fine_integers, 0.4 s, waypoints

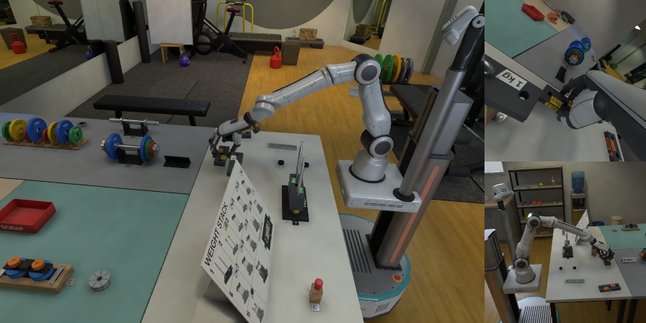R 741 78 67, 10 -3 -99, 99 -5 10, 44, tips 27 56 176, 42 120 180, 8 122 179, -14 53 83, -30 54 77. Base. Camera 580 1229 807, 6 -83 -56, -100 -9 3
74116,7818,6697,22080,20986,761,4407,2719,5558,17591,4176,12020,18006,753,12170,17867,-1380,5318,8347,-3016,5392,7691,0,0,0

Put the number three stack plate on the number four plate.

72331,13479,17822,22203,20902,768,2924,2935,8160,16440,4019,10436,17944,665,10785,17655,-1367,5426,8330,-2928,5414,7755,-1,12,1
